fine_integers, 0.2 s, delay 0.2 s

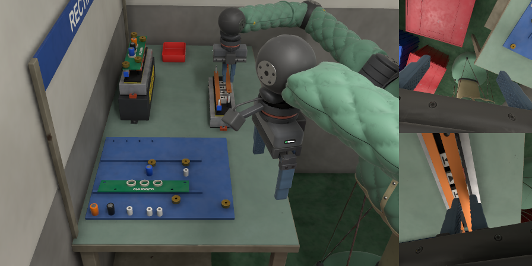R 476 -513 129, 0 1 -100, -98 20 0, 15. L 607 208 368, 0 0 -100, 0 -100 0, 110. Base. Camera 853 729 876, -17 -77 -61, -98 21 2
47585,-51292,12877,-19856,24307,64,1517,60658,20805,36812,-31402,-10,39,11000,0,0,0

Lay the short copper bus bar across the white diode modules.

47418,-51357,12565,-19839,24288,-40,31,60634,20798,36822,-31410,-11,34,11000,1,2,-3
